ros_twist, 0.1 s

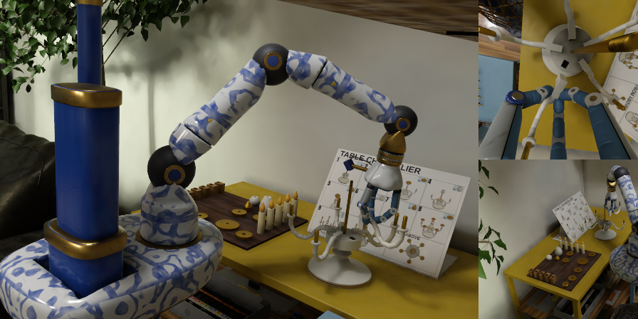R 407 -360 188, -1 12 -99, 95 -31 -5, 8, tips 0 -17 146, 7 6 144, -7 5 143. Base. Camera -631 -772 582, 75 62 -25, 65 -76 7

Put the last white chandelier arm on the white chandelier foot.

twist: {linear: {x: 0.005, y: 0.005, z: -0.046}, angular: {x: -0.02, y: 0.01, z: -0.05}}
gripper: {position: 0.000}
thumb: {thumb_x: 0.000, thumb_y: 0.000, thumb_z: 0.000}
index: {index_x: 0.000, index_y: 0.000, index_z: 0.000}
middle: {middle_x: 0.000, middle_y: 0.000, middle_z: 0.000}
cmd_vel: {linear: {x: 0.000, y: 0.000}, angular: {z: 0.00}}
